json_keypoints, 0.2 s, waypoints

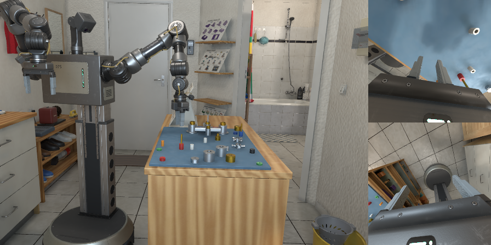R 453 61 1144, 0 0 -100, 0 -100 0, 110. L 80 595 962, 0 0 -100, 74 67 0, 34. Base. Camera 1558 907 1292, -96 -19 -21, -20 98 3
{"right": {"points": [452.6, 60.7, 1264.0, 452.6, 125.6, 1144.0, 452.7, -4.4, 1144.1]}, "left": {"points": [80.3, 594.8, 1081.7, 99.6, 613.2, 961.7, 59.7, 577.0, 961.8]}, "base": [0.0, 0.0, 0.000]}

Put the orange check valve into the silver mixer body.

{"right": {"points": [452.7, 60.9, 1264.0, 452.6, 125.8, 1144.0, 452.6, -4.2, 1144.0]}, "left": {"points": [134.0, 572.1, 1078.5, 155.8, 588.6, 958.6, 113.2, 555.6, 958.4]}}
